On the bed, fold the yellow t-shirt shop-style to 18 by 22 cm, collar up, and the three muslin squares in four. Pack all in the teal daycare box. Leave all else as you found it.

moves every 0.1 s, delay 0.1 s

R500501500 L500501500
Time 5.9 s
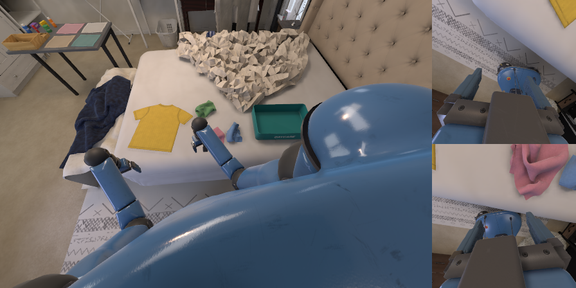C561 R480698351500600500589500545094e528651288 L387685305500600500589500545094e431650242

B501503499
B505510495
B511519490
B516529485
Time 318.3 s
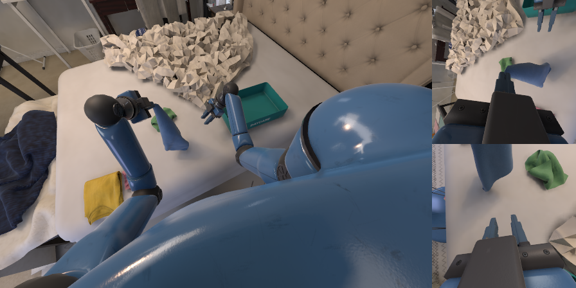C561 R483667377441579486457484589031e533643310 L435608353505568573540565436001e438639271

R503501492499504503500 L500496500503489494500
R503501493499504503500 L499498501503490493500
R503501493498504503500 L498498501502490493500
R503501493498504503500 L498498501502489492500
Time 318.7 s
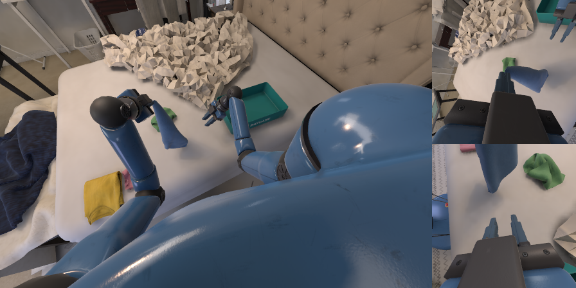C561 R485666374436576488463484592031e535646306 L435606354498564576555564447001e440639270

R503502492499504503500 L497498502502489491500
R502501492499504503500 L497499503502489491500
R502501492499504503500 L496499503502489491500
R502502492499504503500 L496499503502489491500
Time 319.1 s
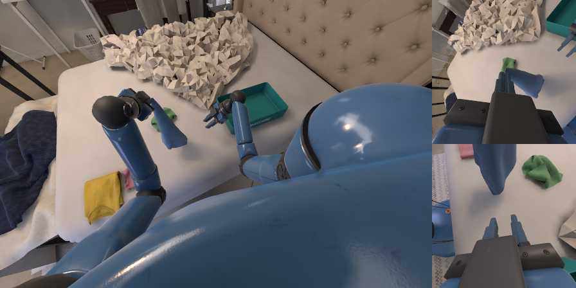C561 R486666371432573490470484594031e537648301 L434604355493563577571557460001e441639270

R501502492498504504500 L495498503501488491500
R501502493498504504500 L495498504501488490500
R502502493499504503500 L495499504502488490500
R502501492499504503500 L494500504502488490500
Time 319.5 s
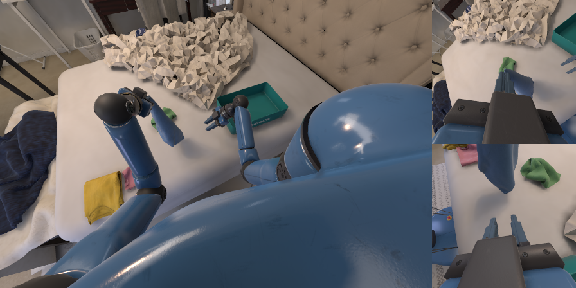C561 R486667368428569493477485596031e538650295 L432603356489563577585546475001e441638272

R501502492499504503500 L494500504501488490500
R501502493499504503500 L494500504501488491500
R501502493498504503500 L495500504502488491500
R501502493498504503500 L495500504502488491500
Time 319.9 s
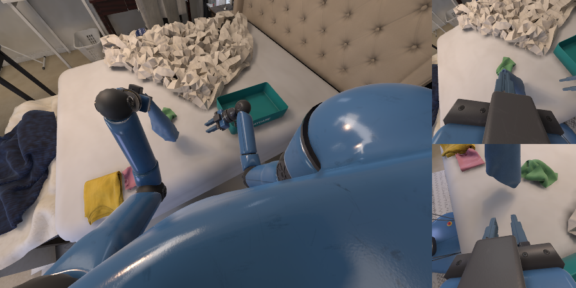C561 R487667364424565497483485598031e540651290 L429603358484563576594533492001e442637274

R501502494499504503500 L495500503502488491500
R501502493499504503500 L494500503503488492500
R501502493499503503500 L495501503503488492500
R501502494499503503500 L495501503503488492500
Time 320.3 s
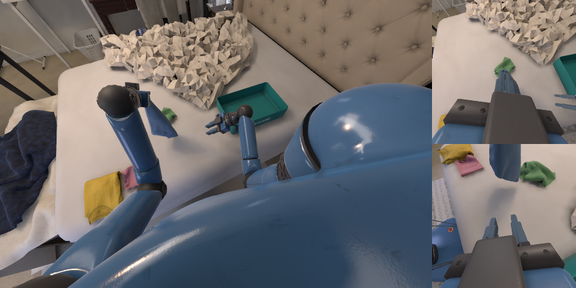C561 R488667361421562500490487599031e540653284 L427603360478563575597520511001e442636275

R501502495499504503500 L494501503503488493500
R500503495499504503500 L493501503503488493500
R500503494498504503500 L493501503504488493500
R501503494498504503500 L493502503504487494500
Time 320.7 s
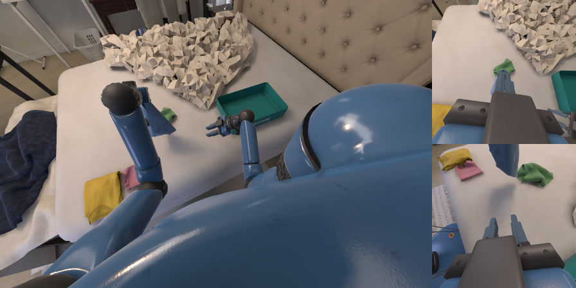C561 R488668359419558504496488599031e541653279 L424603361472563573595508529001e443635276

R501503495499504503500 L492502502504487494500
R501503495499504503500 L492501502504487494500
R501504495499504503500 L491502502504487494500
R501504495499503503500 L492502502504487494500
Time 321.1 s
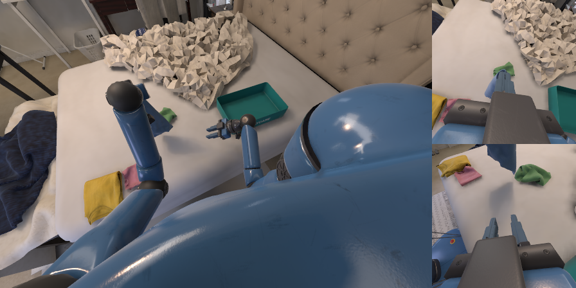C561 R488669357417555508503491600031e541654274 L421603362464561570588497548001e443635277

R500504495499503503500 L492502502504487494500
R500504495499504503500 L493503502504487494500
R500505495499504503500 L494503501504487494500
R500505495499504503500 L494503501504487494500
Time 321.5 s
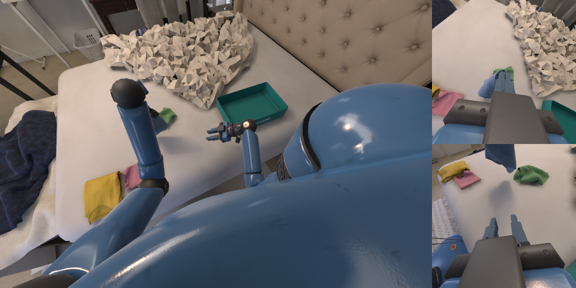C561 R488670354415551511509492599031e542654269 L417604363456561566576486564001e444634278

R500504496499504503500 L495503501504488494500
R500504495498503503500 L496503501504488494500
R500504495498503503500 L497503500504488494500
R500505495499504503500 L499504500504488493500
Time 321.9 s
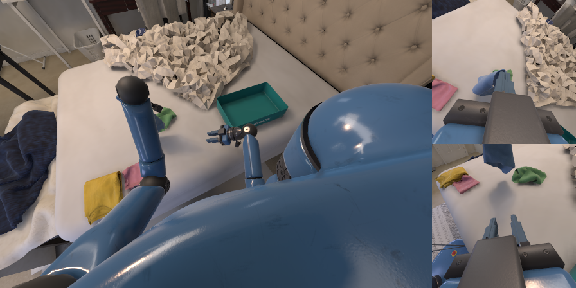C561 R488672352413547515515495599031e542654264 L415605364450562561560475576001e445633279

R499505495499505503500 L503508498505487493500
R499505494499505503500 L507511496505487493500
R498506493499505503500 L511516493506488493500
R498506493498504503500 L515517491506489493500
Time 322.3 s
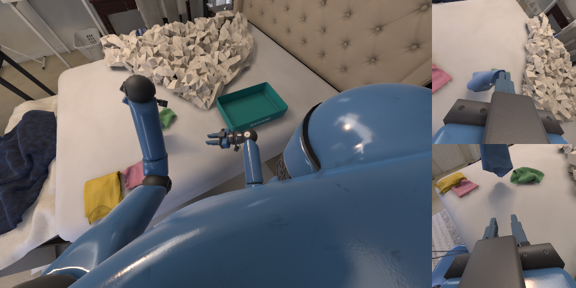C561 R488673350412543520521498598031e542653258 L416607363445563555542464583001e447633279

R498504495499503503500 L517516491505491494500
R498503496 L517514491504493495500
R498502498 L518512492504495496500
R498501498 L520510493503497496500
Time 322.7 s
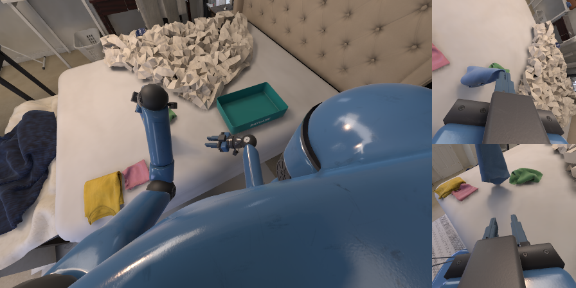C561 R487675348412540524526500597031e542652254 L423614359444564552526454585001e451636274

R498501499 L521507493502498497500
R498501499 L519506494501499498500
L514504496501500499500
L509503498
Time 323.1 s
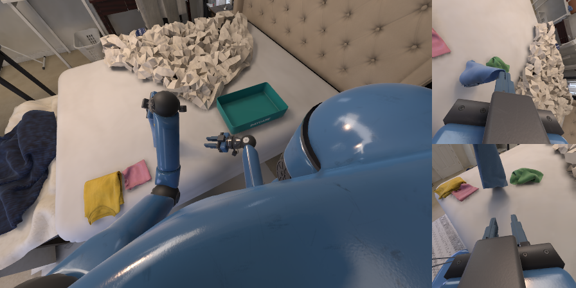C561 R486675347412540524526500597031e543652253 L432617356445565552521450584001e454638271

L505502499
hold
hold
hold
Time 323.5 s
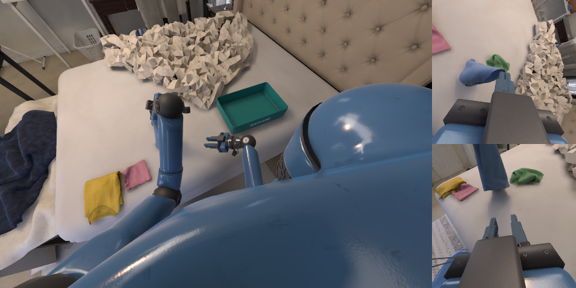C561 R486675347412540524526500597031e543652253 L434618356445565553521449584001e455639270

hold
hold
hold
hold
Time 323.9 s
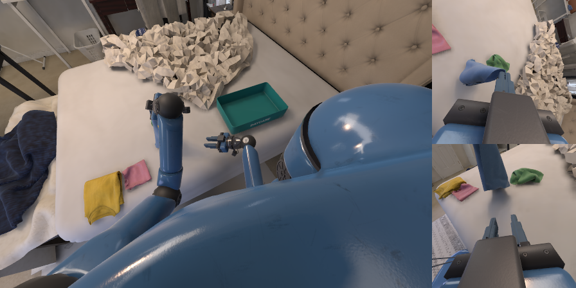C561 R486675347412540524526500597031e543652253 L434618356445565553521449584001e455639270

hold
hold
hold
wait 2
L505500499501499499500
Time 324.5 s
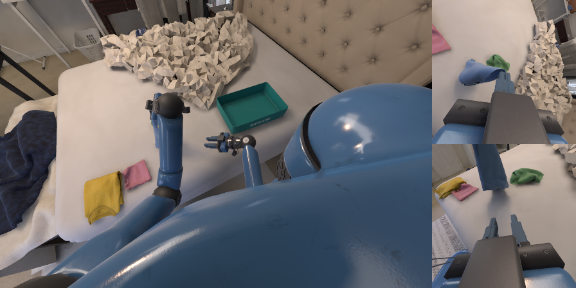C561 R486675347412540524526500597031e543652253 L434618356445565553521449584001e455639270

R501501500 L512499499
R503500500500500499500 L520497499502500499500
R504500499500499498500 L526497498502500498500
R504500499501499497500 L527497497502500498500
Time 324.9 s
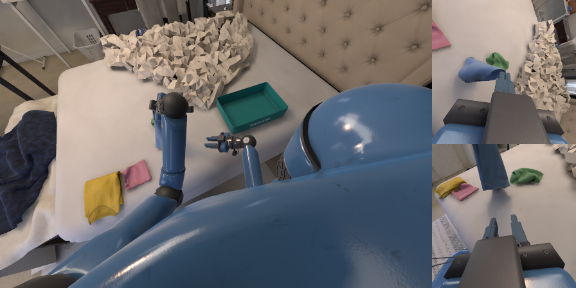C561 R487675347412541524526500597031e543652253 L439617355445564554519448583001e458638270

R504500499502499497500 L526498498503499498500
R503500499502498497500 L523499498503499498500
R503500499502498496500 L519499498502499498500
R503500499502498496500 L513500498
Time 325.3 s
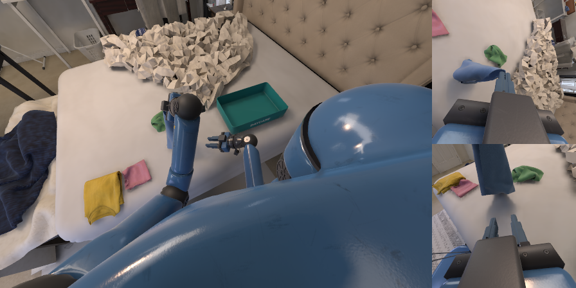C561 R488674347413544523524496597031e542652253 L450615354447564556517444581001e463637270

R502501498502498496500 L508501499501500499500
R502501498502498495500 L503504499502499498500
R502501498502498495500 L498508499
R501500498503497494500 L493514498501499499500
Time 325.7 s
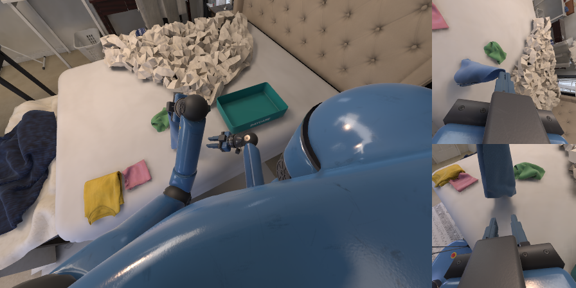C561 R489674346416550522520492598031e542652253 L454615354448564556515442580001e464637269

R500501498503497493500 L489519498
R500501499503497493500 L486523498500499499500
R501501499503497494500 L485524498500498499500
R500501499503497494500 L486522498
